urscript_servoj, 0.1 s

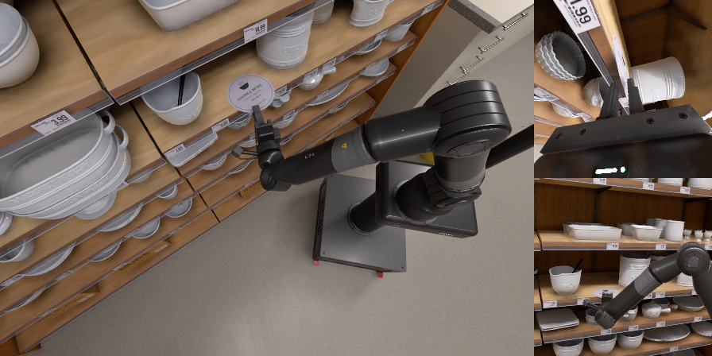R joints 74 28 -5 111 -98 77 50, -49 -610 1, -91 -42 -3, -3 -1 100, 18. Camera 399 -500 624, -36 -6 -93, -18 98 0
servoj([1.2965, 0.4924, -0.0957, 1.9336, -1.7067, 1.3515, 0.8773])
rq_move(214)

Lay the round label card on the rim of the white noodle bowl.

rq_move(254)
